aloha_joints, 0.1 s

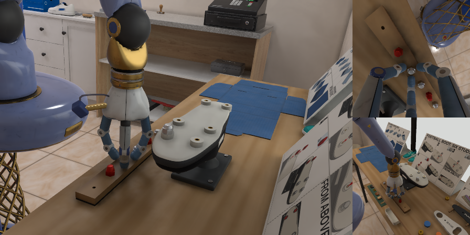R joints -7 24 -13 129 11 29 -134, 407 -28 31, -1 0 -100, -50 87 0, 26, tips 0 -21 146, 19 11 146, -18 11 146. Torso joints 494. Base. Camera 703 -518 356, -34 86 -38, 91 40 8
[-0.123, 0.410, -0.228, 2.247, 0.186, 0.510, -2.342, 0.18, 0.000, -0.021, 0.146, 0.019, 0.011, 0.146, -0.018, 0.011, 0.146, 0.494, 0.000, 0.000, 0.000]

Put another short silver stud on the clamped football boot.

[-0.124, 0.415, -0.229, 2.246, 0.185, 0.509, -2.341, 0.13, 0.000, -0.017, 0.146, 0.015, 0.009, 0.146, -0.014, 0.009, 0.146, 0.494, 0.000, 0.000, 0.000]
